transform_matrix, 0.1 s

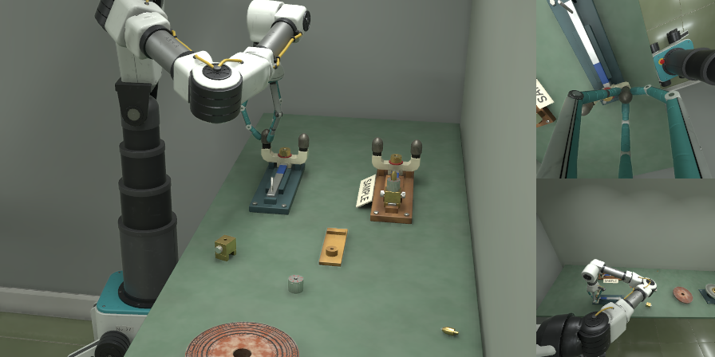R 346 -148 100, 0 0 -100, -55 84 0, 19, tips 0 -16 199, 14 8 199, -14 8 199. Base. Camera 481 -2004 795, -6 91 -40, 100 7 -1
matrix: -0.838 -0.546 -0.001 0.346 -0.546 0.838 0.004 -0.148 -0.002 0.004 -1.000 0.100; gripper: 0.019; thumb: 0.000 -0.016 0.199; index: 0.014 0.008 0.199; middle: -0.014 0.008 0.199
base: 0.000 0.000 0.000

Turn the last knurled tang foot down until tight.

matrix: -1.000 -0.002 0.001 0.347 -0.002 1.000 0.005 -0.147 -0.001 0.005 -1.000 0.100; gripper: 0.006; thumb: 0.000 -0.016 0.198; index: 0.014 0.009 0.199; middle: -0.015 0.008 0.199
